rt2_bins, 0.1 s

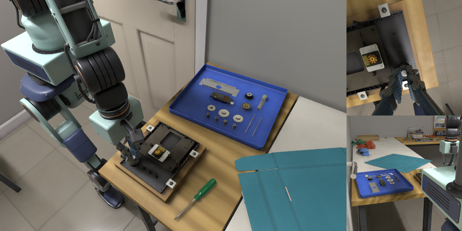R 407 -141 61, 0 0 -100, -7 -100 0, 11. Base. Camera 701 -335 585, -39 52 -75, 84 54 -6

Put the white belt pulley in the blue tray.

0 128 128 128 128 128 128 255 128 128 128
